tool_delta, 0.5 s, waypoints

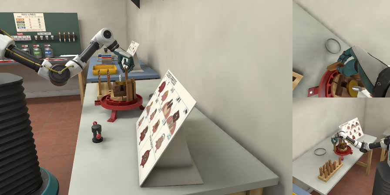R -119 250 1199, 2 100 0, 98 -2 22, 10, tips 15 35 124, 23 59 125, 6 59 125, -10 42 56, -22 41 51. Base. Camera 454, 0 33 94, 100 0 0

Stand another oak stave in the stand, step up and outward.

R400533499501501500490t500510497i499495498m500496498r500500500l500500500 B500500500
